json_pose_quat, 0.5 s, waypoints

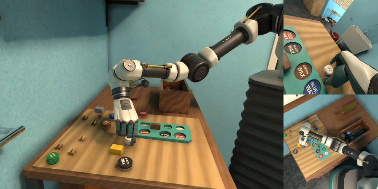R 546 -377 31, 0 0 -100, 41 91 0, 31, tips 15 15 124, 15 78 125, 6 44 74, -10 40 66, -21 39 59. Base. Camera 952 58 395, -69 -65 -32, -70 71 5
{"arm": {"position": [0.546, -0.377, 0.031], "rotation": [0.002, 0.210, 0.978, -0.001], "gripper": 0.031, "thumb": [0.015, 0.015, 0.124], "index": [0.015, 0.078, 0.125], "middle": [0.006, 0.044, 0.074], "ring": [-0.010, 0.040, 0.066], "little": [-0.021, 0.039, 0.059]}, "base": [0.000, 0.000, 0.000]}

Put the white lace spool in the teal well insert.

{"arm": {"position": [0.546, -0.376, 0.031], "gripper": 0.023, "thumb": [0.015, 0.021, 0.124], "index": [0.015, 0.072, 0.125], "ring": [-0.010, 0.040, 0.065], "little": [-0.021, 0.039, 0.060]}, "base": [0.000, 0.000, 0.001]}
